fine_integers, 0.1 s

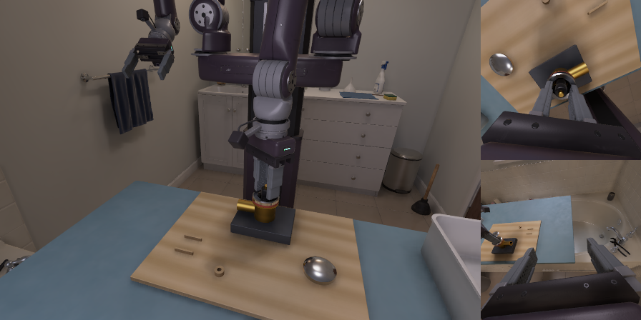R 256 -310 1164, 81 10 -58, 14 -99 2, 94. L 422 88 960, 1 0 -100, -63 -78 0, 31. Base. Camera 882 170 1240, -87 -27 -42, -30 95 1
25552,-30955,116435,-27462,-2076,-14150,9400,42216,8795,95978,-29612,10453,-95,3147,0,0,0

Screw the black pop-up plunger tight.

25548,-30963,116432,-27464,-2084,-14162,9400,42214,8792,96001,-30457,7608,-66,3146,-3,14,0
